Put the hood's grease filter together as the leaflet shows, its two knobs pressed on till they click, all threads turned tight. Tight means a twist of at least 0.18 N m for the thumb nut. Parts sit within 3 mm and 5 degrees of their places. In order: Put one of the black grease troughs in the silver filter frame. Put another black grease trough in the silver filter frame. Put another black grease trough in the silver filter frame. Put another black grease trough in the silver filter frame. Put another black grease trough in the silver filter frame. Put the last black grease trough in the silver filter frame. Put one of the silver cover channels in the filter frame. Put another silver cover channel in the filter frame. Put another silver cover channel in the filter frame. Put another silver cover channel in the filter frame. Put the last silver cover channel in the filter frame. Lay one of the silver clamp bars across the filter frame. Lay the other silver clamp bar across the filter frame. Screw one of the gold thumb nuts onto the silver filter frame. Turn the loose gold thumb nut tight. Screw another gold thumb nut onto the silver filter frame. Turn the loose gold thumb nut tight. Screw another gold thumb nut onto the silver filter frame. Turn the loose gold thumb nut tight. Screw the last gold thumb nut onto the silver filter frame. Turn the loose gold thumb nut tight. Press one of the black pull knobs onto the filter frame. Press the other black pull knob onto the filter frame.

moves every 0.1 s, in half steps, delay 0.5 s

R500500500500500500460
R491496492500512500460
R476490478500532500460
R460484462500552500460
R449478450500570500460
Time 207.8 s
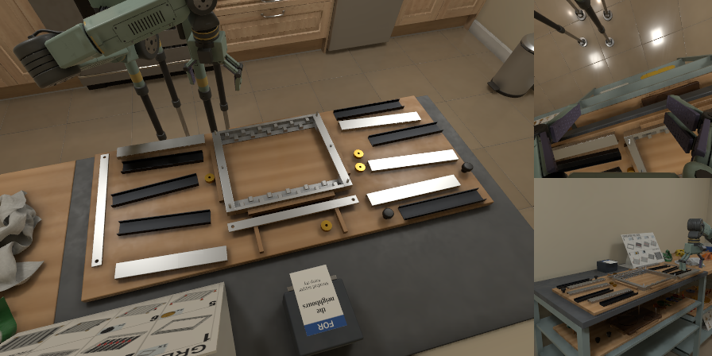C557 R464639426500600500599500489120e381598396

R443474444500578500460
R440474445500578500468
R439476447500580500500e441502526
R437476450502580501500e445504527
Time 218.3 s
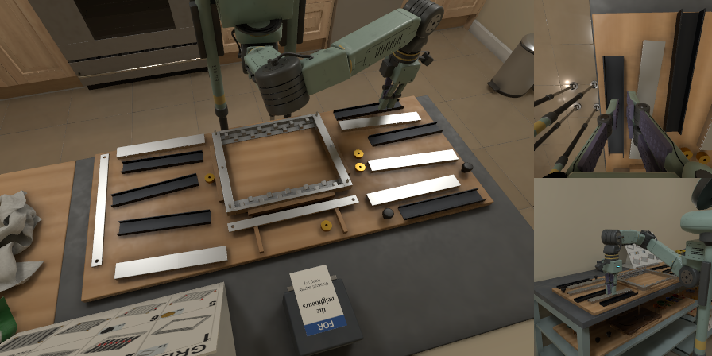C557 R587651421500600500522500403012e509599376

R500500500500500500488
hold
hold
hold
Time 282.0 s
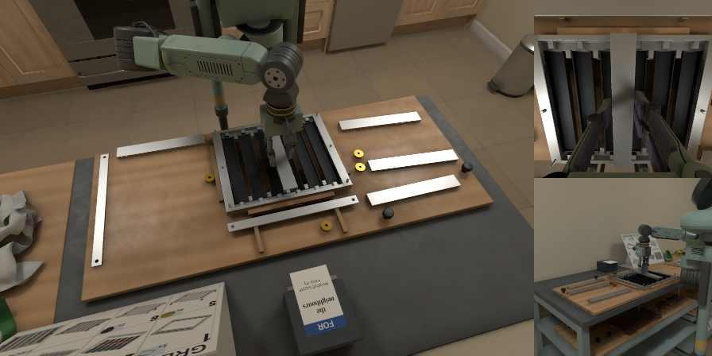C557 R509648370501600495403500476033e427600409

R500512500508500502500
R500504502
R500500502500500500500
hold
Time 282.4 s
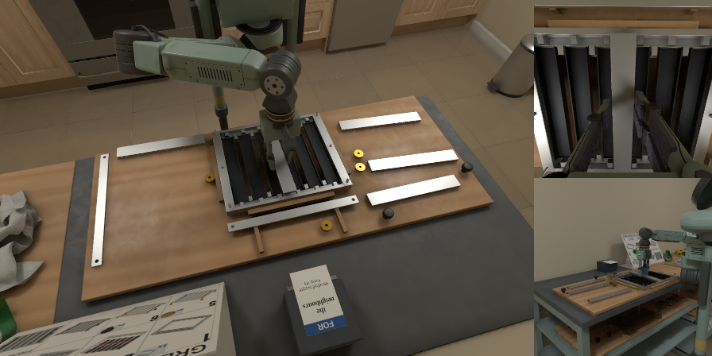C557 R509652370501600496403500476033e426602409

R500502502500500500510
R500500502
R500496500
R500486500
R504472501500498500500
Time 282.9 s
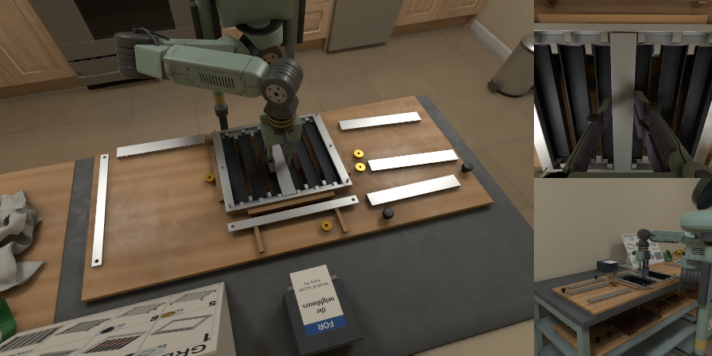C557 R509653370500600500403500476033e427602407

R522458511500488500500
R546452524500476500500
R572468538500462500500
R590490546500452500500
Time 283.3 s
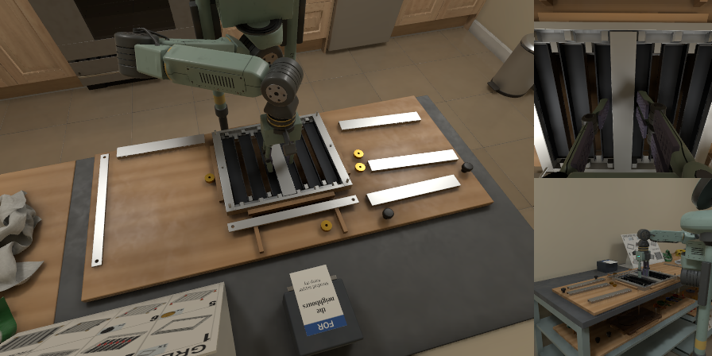C557 R509653370500600500403500476044e427602407

R600500550502446500500
R600500550502446500500e580496433
R599500552500446500500e588502433
R599502552500448498500e598526425
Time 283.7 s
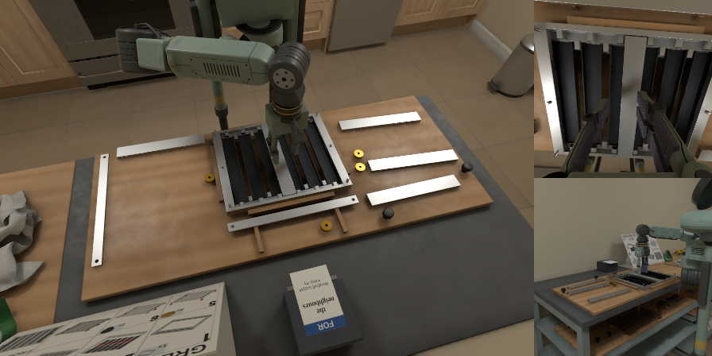C557 R516644374500600499407500464044e433598403

R598502550500448498500e604526432
R598502550500446498500e611510450
R600500550500448500500e614500463
R600500550500448500500e618500472
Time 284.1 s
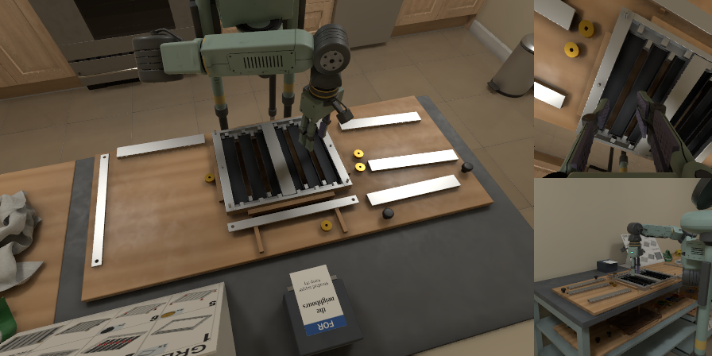C557 R537644384499600500428499430044e451596389

R600500550500446498500e614500482
R595500551500448498500
R590500546500452498500
R581502542500458498500
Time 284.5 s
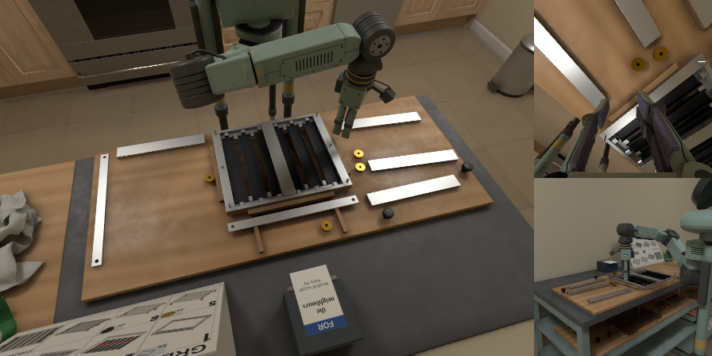C557 R558644395499600500461499408044e475599377

R550502525500474498500
R519500508500488498500
R504498499
hold
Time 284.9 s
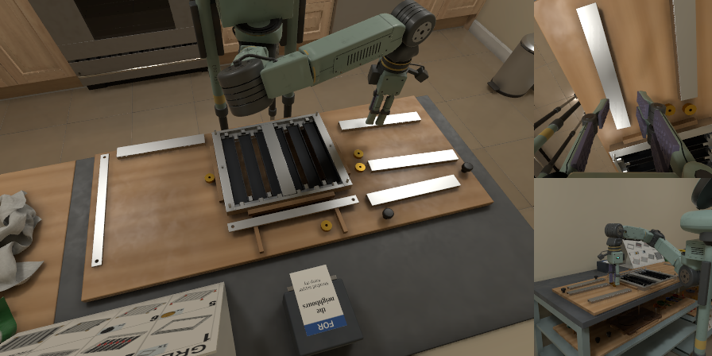C557 R579644406499600500499500400044e500599375

R500500500
hold
R498504500
R498526500
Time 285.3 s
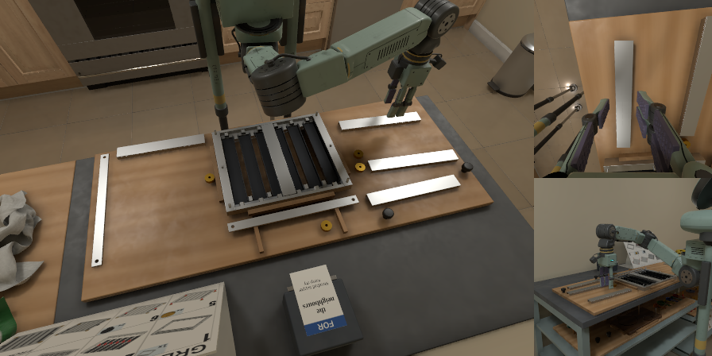C557 R588644411499600500516500401044e507599375

R500548498
R500554498500502500500
R498546500
R498526500
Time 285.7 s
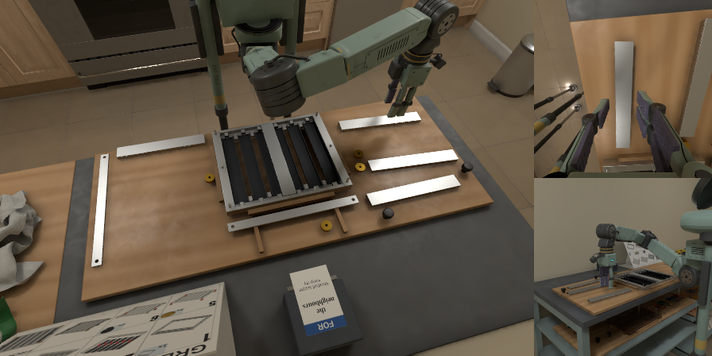C557 R588644411500600500516500401044e507600375

R500508500
hold
R500500500500500500482
hold
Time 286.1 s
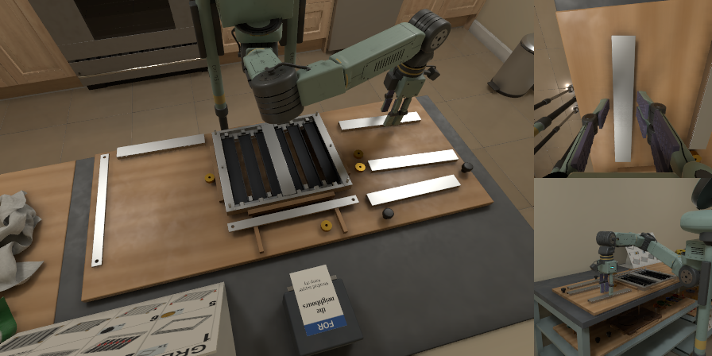C557 R588653411500600500516500401044e507603374

hold
hold
hold
hold
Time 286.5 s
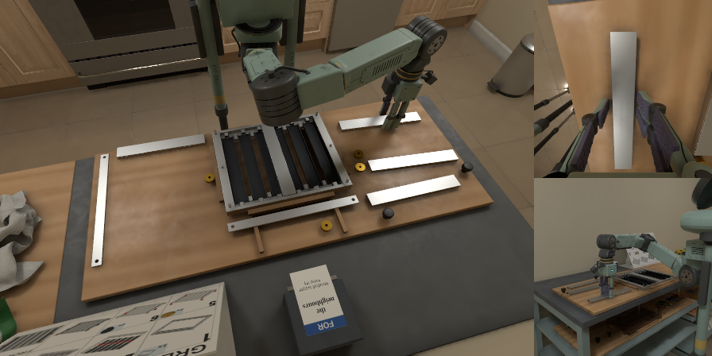C557 R588656411500600500516500401043e507604373

hold
hold
R500474500
R497448497500502500500
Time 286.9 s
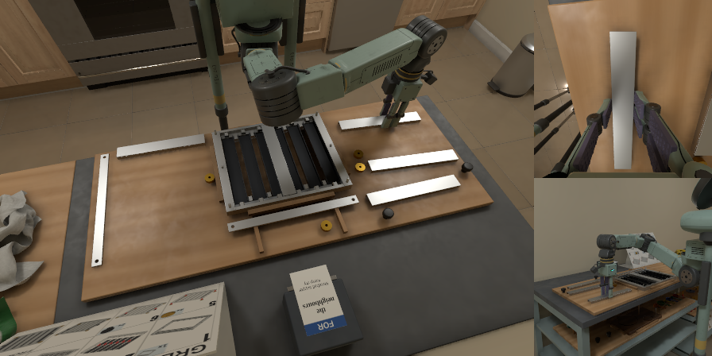C557 R588656411500600500516500401034e507604373

R476436487500514500500
R454444474500528500500
R436464464500540498500
R429488460498546500500
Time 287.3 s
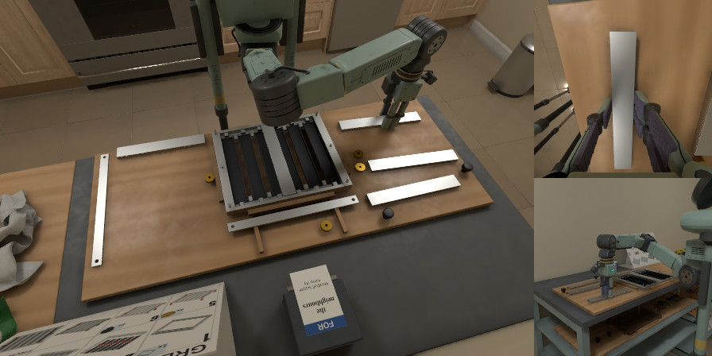C557 R588654411500600500516500401033e507603373

R425500459498546500500e411500505
R423500457500548500500
R425500457500548500500
R427500460500546500500
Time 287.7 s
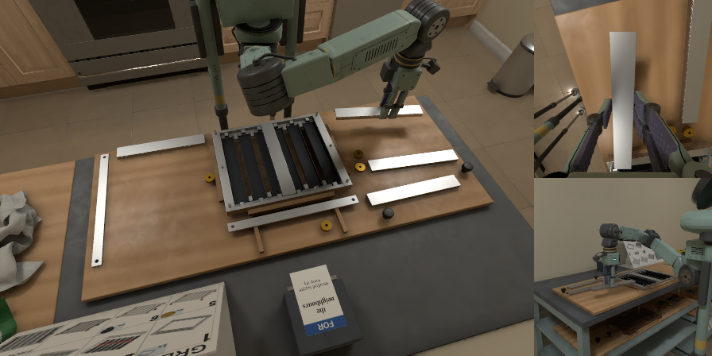C557 R580642406501600500497500400033e495598375

R425500459498546500500
R423500457498548500500
R423498457500548500500
R425498457500548500500
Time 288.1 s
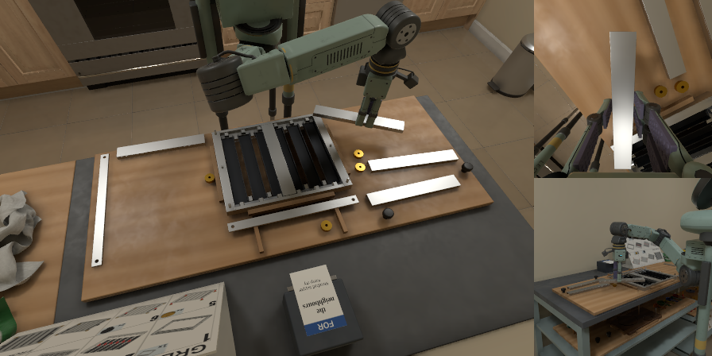C557 R563642397502600499462499408033e475598377

R425500457498546500500
R425500457498548500500
R425500457500548500500
R429502460500544500500
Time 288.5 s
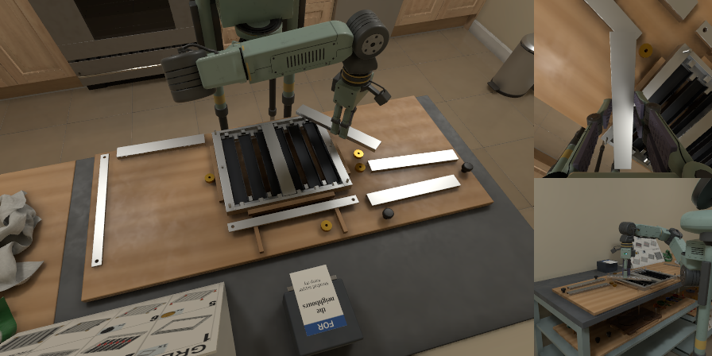C557 R547642388502600497432500427033e457598384

R438516466498538500500
R453526473498530502500e466516523
R476522487500516502500e484514509
R493512494e496506501
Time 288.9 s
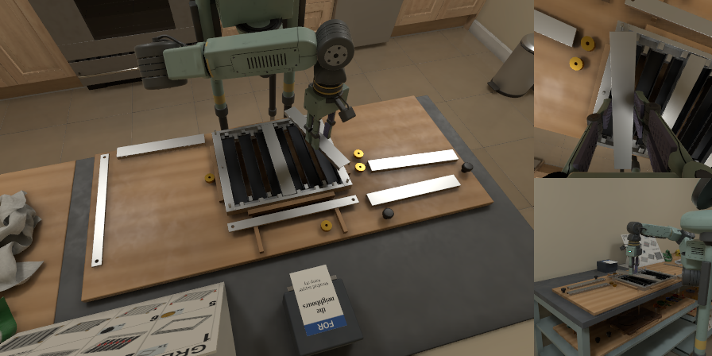C557 R531642378502600496411500455033e442598394

R500504500
hold
hold
hold
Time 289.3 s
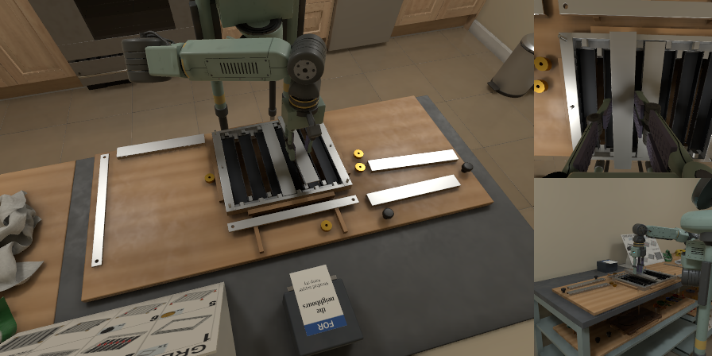C557 R520646373501600495403500476033e434601400

R500514500
R502528500
R500524502
R499512506
R499510504504500501500
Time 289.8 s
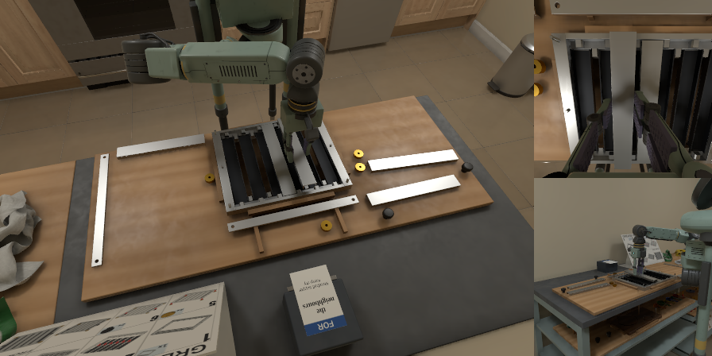C557 R520647373501600495403500476033e434601400

R500516500510500502500
R500512500508500502500
R500504502
R500502502500500500500
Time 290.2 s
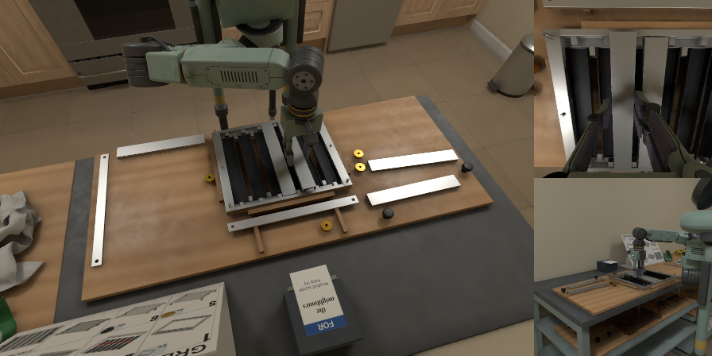C557 R520651373501600495403500476033e433603399

hold
R500500500
hold
hold
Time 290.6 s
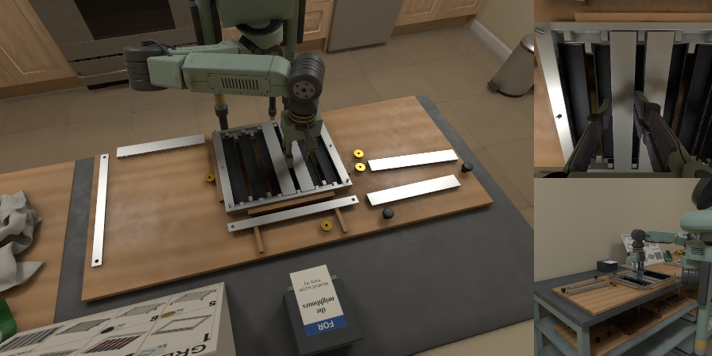C557 R520653373500600500403500476033e434604398

hold
R500500500500500500510
hold
R500500502
R500490502
R500476502
R515460499500492500500
R539452500500480500500
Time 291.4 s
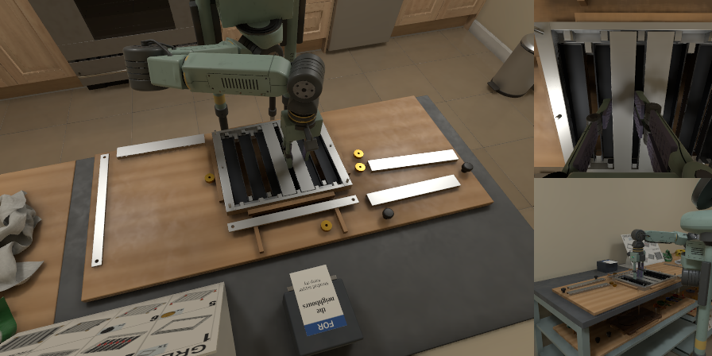C557 R520653373500600500403500476037e434604398

R569464501500464500500
R592484501500452500500
R604498502500448500500
R604500502500448500500
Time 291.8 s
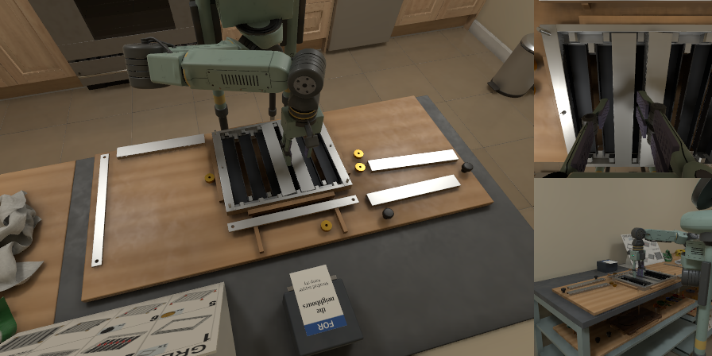C557 R522649373500600500403500474044e436602398

R604500502500446500500
R604502502500446500500
R604502502498446498500
R606500502498446498500
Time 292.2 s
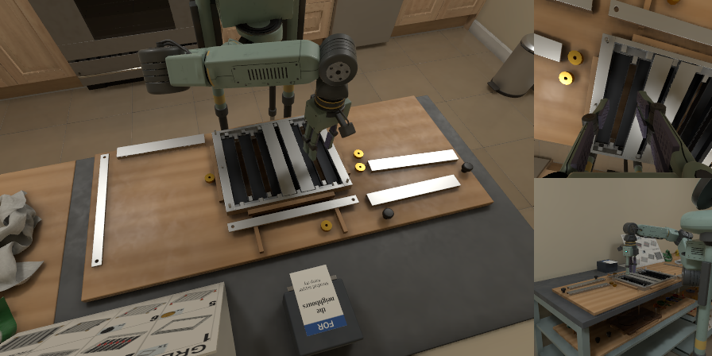C557 R537644373500600500414500449044e447599390

R606500502500446498500
R608502501500444498500
R604502500498446498500
R604500500498446498500
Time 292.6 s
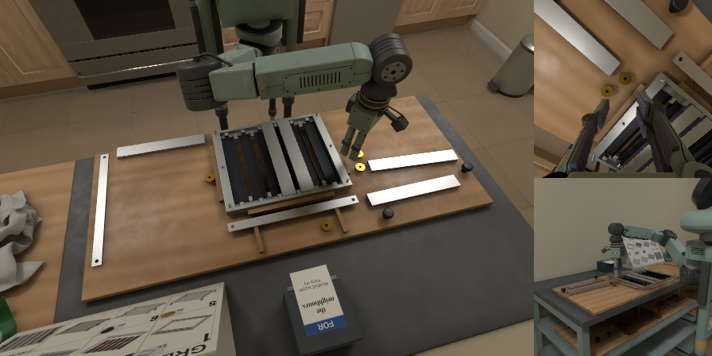C557 R559644374499600500441500420044e468600378

R596502500498450498500
R590502501498454498500
R557502500498470498500
R525500499498488498500
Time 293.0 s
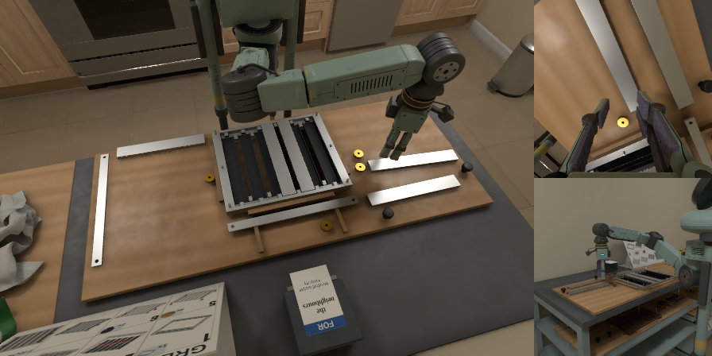C557 R585644374499600501483501401044e497603373

R507500497
hold
R500500500500500500500
hold
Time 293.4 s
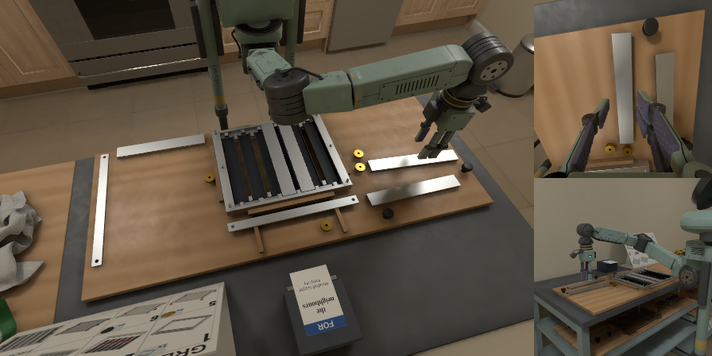C557 R603644375499600501514501401044e515605375

R500502500
R498522498
R498546498
R498554500
R500550500
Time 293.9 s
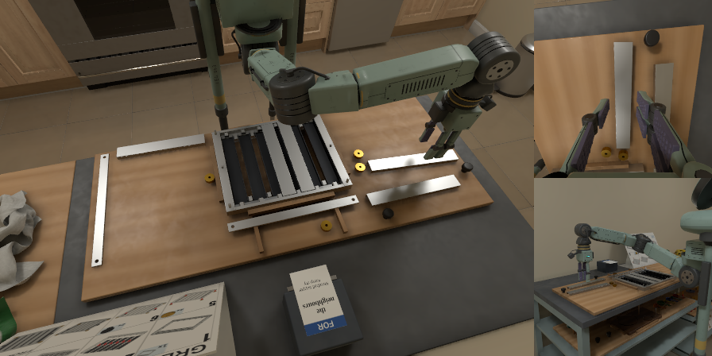C557 R604644375500600500516500401044e516605375

R500530500
hold
hold
R500500500500500500483
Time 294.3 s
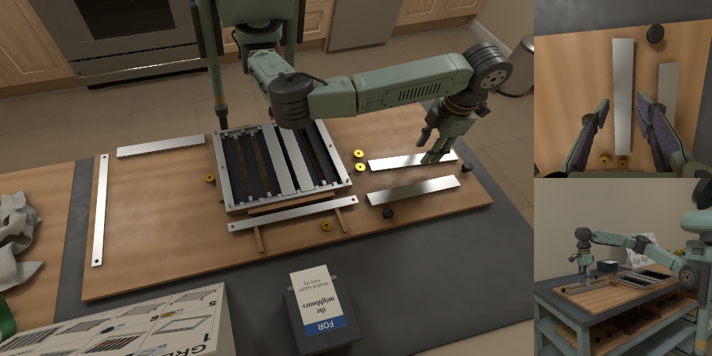C557 R603652375500600500516500401044e515608373

hold
hold
hold
hold
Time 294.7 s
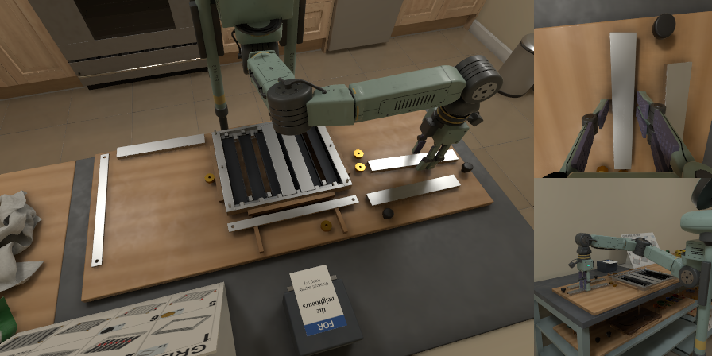C557 R603655375500600500516500401044e514610373

hold
R500500500500500500492
hold
hold
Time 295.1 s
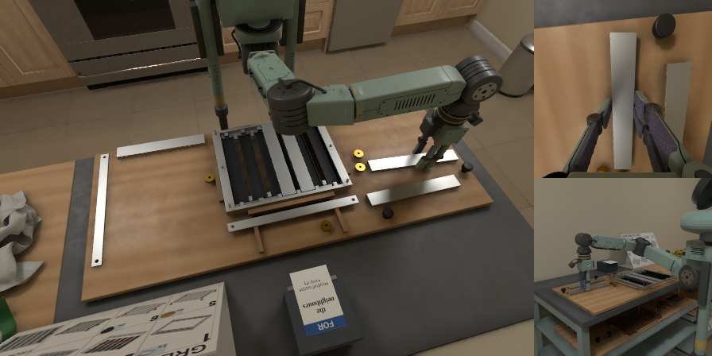C557 R603656375500600500516500401034e514610373

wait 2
R500474500
R494448499500502500500e503480507
R473436500500514500500e483474504
R451442500498530500500
R434464500498540500500
